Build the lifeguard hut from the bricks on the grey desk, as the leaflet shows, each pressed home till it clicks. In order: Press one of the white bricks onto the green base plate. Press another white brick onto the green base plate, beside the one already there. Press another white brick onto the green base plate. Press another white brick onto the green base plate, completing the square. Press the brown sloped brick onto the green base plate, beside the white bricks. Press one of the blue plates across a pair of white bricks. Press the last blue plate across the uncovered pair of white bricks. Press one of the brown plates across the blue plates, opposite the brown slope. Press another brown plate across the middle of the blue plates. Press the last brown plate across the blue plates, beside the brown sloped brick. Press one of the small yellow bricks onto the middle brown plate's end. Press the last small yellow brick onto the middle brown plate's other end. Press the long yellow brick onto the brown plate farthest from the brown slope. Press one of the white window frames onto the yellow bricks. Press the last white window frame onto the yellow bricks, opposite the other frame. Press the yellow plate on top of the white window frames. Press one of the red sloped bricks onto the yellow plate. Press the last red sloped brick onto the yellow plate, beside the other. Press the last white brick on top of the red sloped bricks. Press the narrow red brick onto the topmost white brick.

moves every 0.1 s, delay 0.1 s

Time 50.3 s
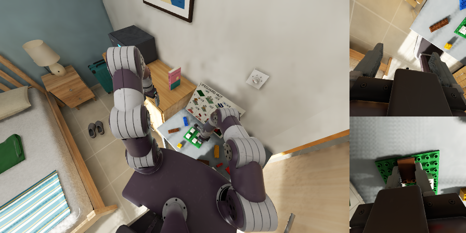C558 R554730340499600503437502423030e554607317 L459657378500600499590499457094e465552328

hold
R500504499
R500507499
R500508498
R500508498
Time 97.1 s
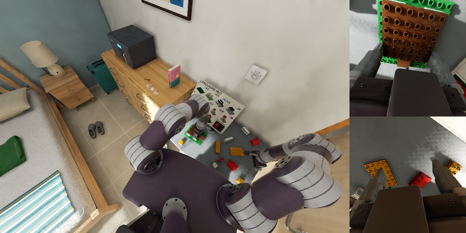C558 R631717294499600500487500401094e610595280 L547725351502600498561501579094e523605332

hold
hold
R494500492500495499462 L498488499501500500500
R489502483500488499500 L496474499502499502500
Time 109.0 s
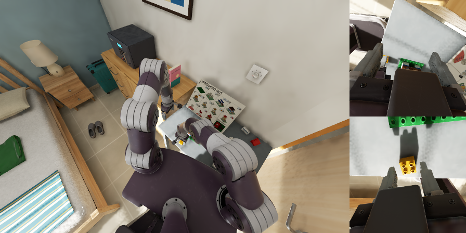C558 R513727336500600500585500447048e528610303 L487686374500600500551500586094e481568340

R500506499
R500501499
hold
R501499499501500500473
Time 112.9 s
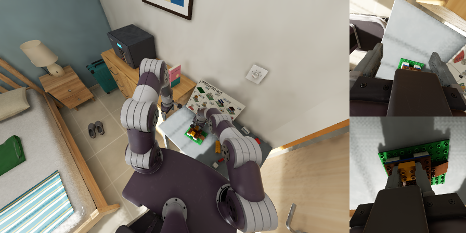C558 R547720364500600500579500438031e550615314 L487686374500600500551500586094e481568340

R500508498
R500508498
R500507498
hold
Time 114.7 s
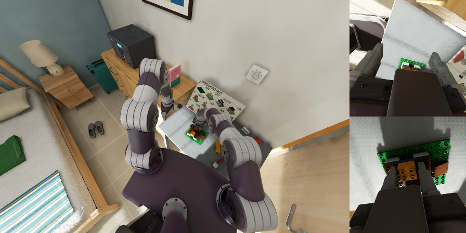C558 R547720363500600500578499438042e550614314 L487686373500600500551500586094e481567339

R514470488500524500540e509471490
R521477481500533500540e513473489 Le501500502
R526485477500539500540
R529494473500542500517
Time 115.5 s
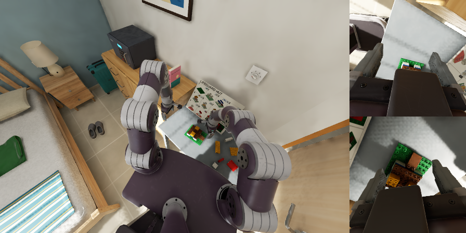C558 R565709348499600501498501400094e561597306 L487688373500600500551500586094e481569340

R546517459
R541522462500501500500
R533524469
R521522481
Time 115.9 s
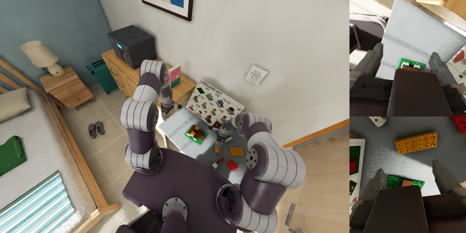C558 R583716333499600500480500402094e573598302 L487688374500600500551500586094e481569340

R510517490
R503509497
hold
hold
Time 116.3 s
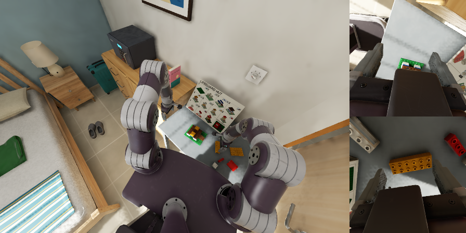C558 R589723328500600500480500402094e578603300 L487688373500600500551500586094e481569340

hold
R497506496
R494512494500499500500
R495513496
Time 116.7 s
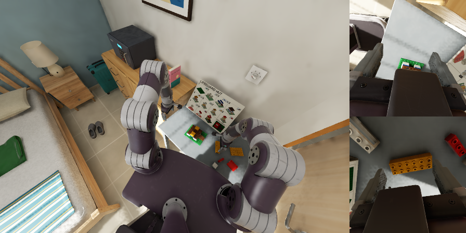C558 R588724327500600500481500402094e578604301 L487688374500600500551500586094e481569340

R498510499
R500506499
hold
R500500499
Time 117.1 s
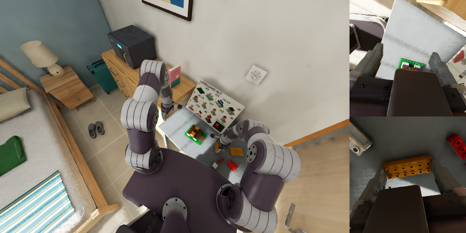C558 R587729326500600500482500402094e577608301 L487688373500600500551500586094e481569340

hold
R499499500500500500484
hold
R500500499
hold
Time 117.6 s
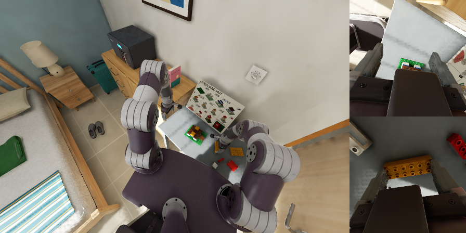C558 R587729327500600500482500402089e577608301 L487688373500600500551500586094e481569340

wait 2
R495492502500501500500
R488484507500502500500
R474476518500505500500
R461473527500509500500
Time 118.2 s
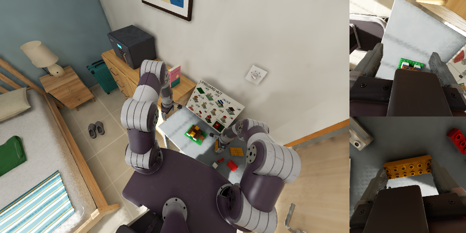C558 R584726328500600500480500402089e575605302 L487688373500600500551500586094e481569340

R453471533500513500500
R451471535500515500500
R450473535500516501500e467491507
R450475534500516501500e469497506 Le500502500
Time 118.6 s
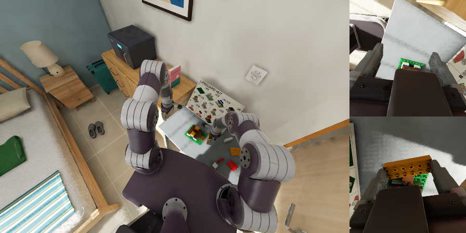C558 R567715341501600500464500407089e562598305 L487688373500600500551500586094e481569340

R449478535500515501500
R449481536500514500500
R455494531500511500500
R463506525501508501500
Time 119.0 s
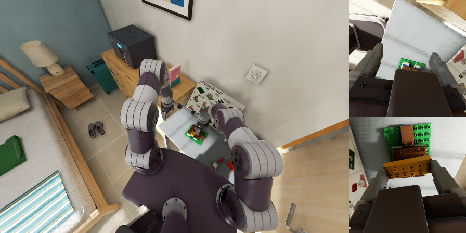C558 R546705356501600499444500417089e549597309 L487687373500600500551500586094e481568340

R478520515501505501500
R492528505
R500526500
R501517499
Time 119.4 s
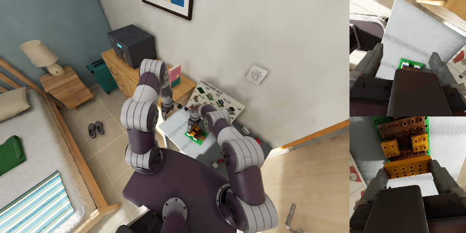C558 R536712363500600499438499422089e543608312 L487687373500600500551500586094e481568339

R501507499
hold
R500500498
hold
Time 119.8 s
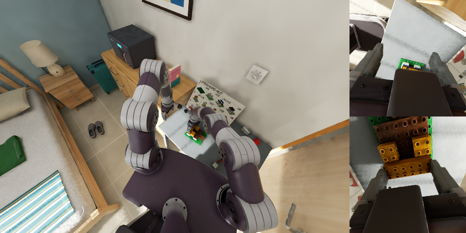C558 R535716363500600500438500422089e543612313 L487687373500600500551500586094e481568340

hold
R501499499
R501499498
R502500497501500501500
R502501496501500502500
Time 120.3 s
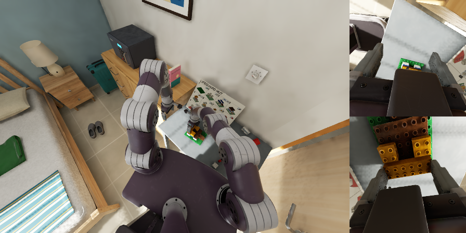C558 R535716363500600500438500422089e543612312 L487687373500600500551500586094e481568340

R502501497
hold
R501500499
hold
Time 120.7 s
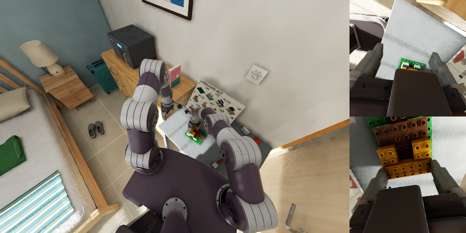C558 R536717362498600500438499422089e544612312 L487687373500600500551500586094e481568340

R501500498
R500500498
R500501499
R500501499
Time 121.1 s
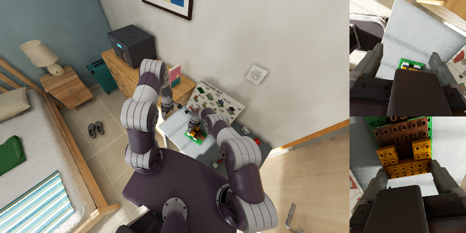C558 R536718362498600500438499422089e544612312 L487687373500600500551500586094e481568340

hold
hold
R501505499
R501509498
R501512498
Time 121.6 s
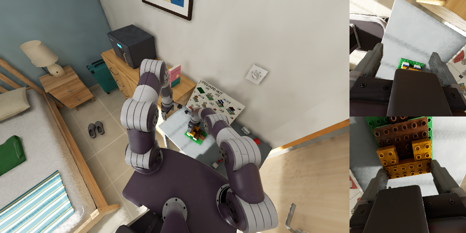C558 R536718362499600500438499422089e544613313 L487687374500600500551500586094e481568340

R501515498
R501516498
R501516498
hold
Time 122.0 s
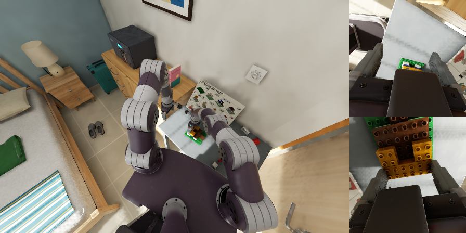C558 R536719364499600501438500422089e544614314 L487687374500600500551500586094e481568341

hold
hold
R501516498
R501518498
hold
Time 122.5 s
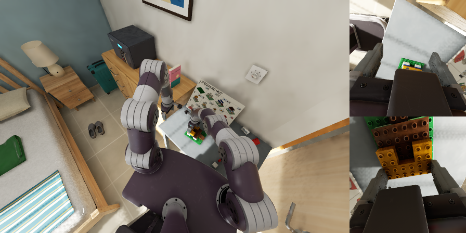C558 R536719364499600501438500422089e544615315 L487687374500600500551500586094e481568342

hold
hold
R501509498
R501501498499500501510
R501500498
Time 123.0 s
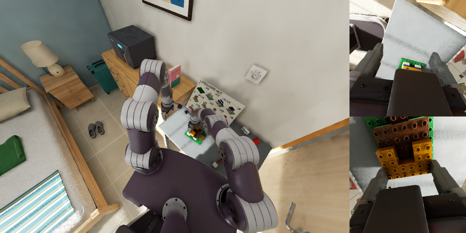C558 R536719363499600501438500422089e544614314 L487687374500600500551500586094e481568341

hold
R500500497
hold
hold
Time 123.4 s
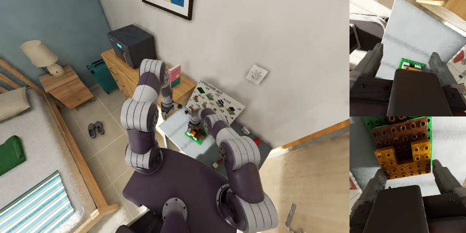C558 R536719362499600501438500422094e544613313 L487687373500600500551500586094e481568340

R500500498500500500500
hold
hold
R501488499
R502475498499499499494
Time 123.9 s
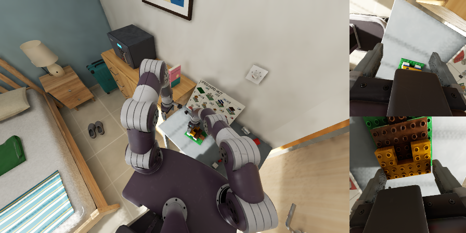C558 R536719362499600501438500422094e544613312 L487687373500600500551500586094e481568340

R507467498500494499500
R515469495500488499500
R529478491499477500500
R541488488499468500500
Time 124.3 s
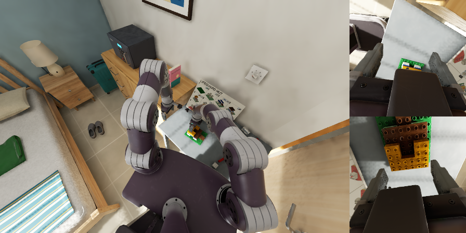C558 R539708361500600501445501417088e546602311 L487687373500600500551500586094e481568340

R546497487500462501500
R544502487500459501500 L501499499
R542504487500457500500
R540505488500456499500
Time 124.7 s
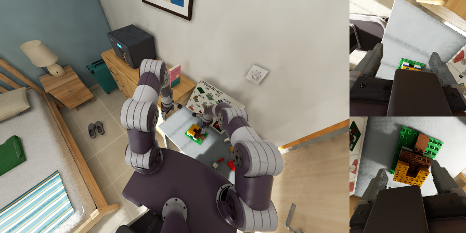C558 R556706356499600500494500400088e556597309 L487687373500600500551500586094e481568340

R539506488500455500500e523506495 Le500501502
R539507488500456500500
R539507488500456500500
R539508488500455500500
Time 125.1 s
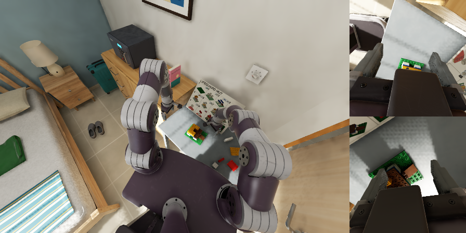C558 R573708352499600500555501416088e566598307 L487687373500600500551500586094e481568340

R539508488500456500500
R539508489500457499500
R541509488501458499500
R543510487501460500500
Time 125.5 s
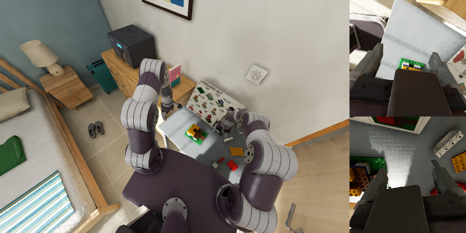C558 R589712347499600500594500466088e576601306 L487687373500600500551500586094e481568340

R541510487500465500500
R537509489500472500500
R528506492500482499500
R518504494500490499500
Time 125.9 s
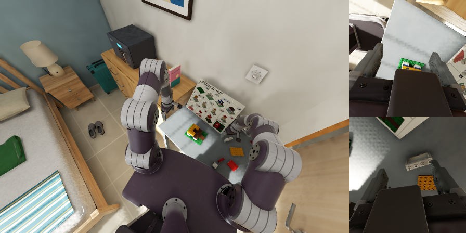C558 R606716342499600500599501516088e586606303 L487687373500600500551500586094e481568340

R508501497500495499500
hold
R500499499
hold
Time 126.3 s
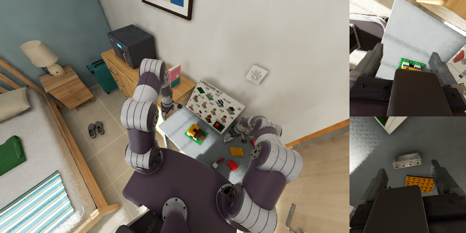C558 R611717341500600500597500526088e589607302 L487687373500600500551500586094e481568340

R500500499500500500492
R499505500
R498512500500499500500
R498522500
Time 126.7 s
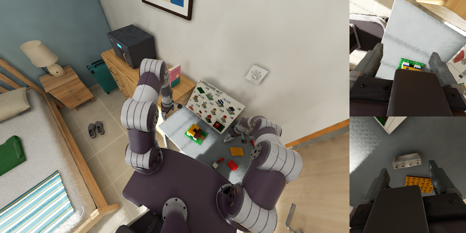C558 R611718341500600500597500526080e589608302 L487687373500600500551500586094e481568340

R499528500501499500500
R500522498
R500510498
R500502499
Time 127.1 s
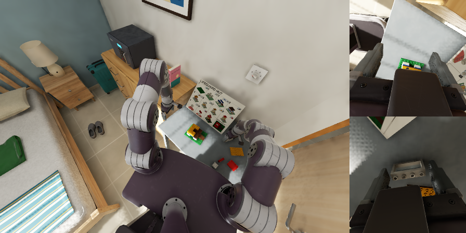C558 R611728341499600500596501527080e589617303 L487687373500600500551500586094e481568340

hold
hold
R500500500500500500473
hold
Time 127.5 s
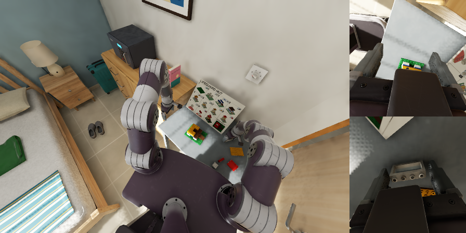C558 R611729341500600500596500527080e589618303 L487687373500600500551500586094e481568340

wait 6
R499499499
hold
hold
hold
R496489500500502500500
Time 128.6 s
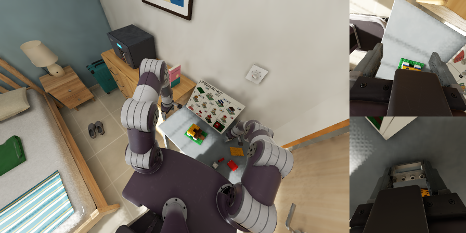C558 R611729341500600500596500527063e589618303 L487687373500600500551500586094e481568340

R490479503500504500500
R474472510500510500500
R457473516500516500500
R447476519499521500500
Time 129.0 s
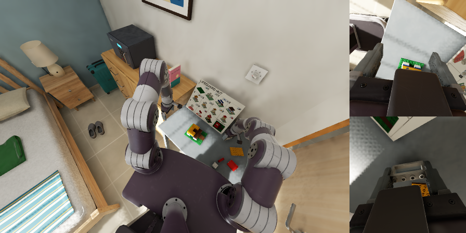C558 R606722343500600501598500520063e586611304 L487687373500600500551500586094e480568340

R444481521499524500500e465488510
R445485521500526500500e465493509
R445487521500527501500e467496509
R444489521500527501500e467500509 Le500501502
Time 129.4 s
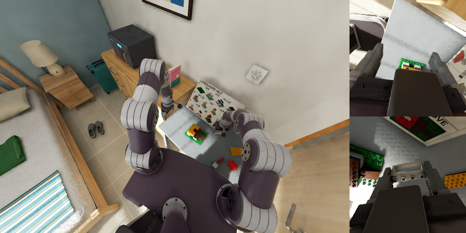C558 R584714352501600500599499487063e572604308 L487687373500600500551500586094e481568340

R444491521500526501500
R445493520500523500500
R448495519501520500500
R456498516501515501500
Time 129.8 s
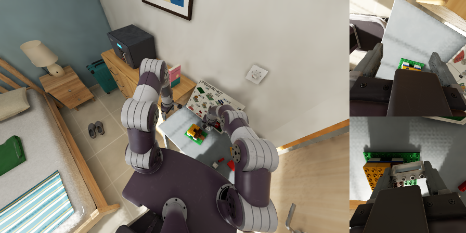C558 R561711361501600499588499452063e558605312 L487687373500600500551500586094e481568340

R465501513501511501500
R478505508
R489507503500503500500
R497505500
